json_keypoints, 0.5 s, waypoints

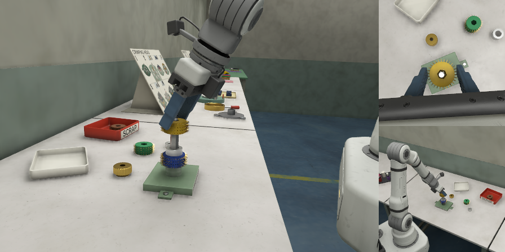R 468 147 129, 47 2 -88, 4 -100 0, 52. Camera 196 607 254, 45 -86 -25, -88 -47 4
{"arm": {"points": [412.0, 144.7, 234.7, 467.1, 183.1, 129.0, 469.7, 110.9, 128.7]}}

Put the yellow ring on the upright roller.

{"arm": {"points": [412.0, 144.7, 201.0, 467.3, 181.4, 95.3, 469.7, 112.8, 95.1]}}
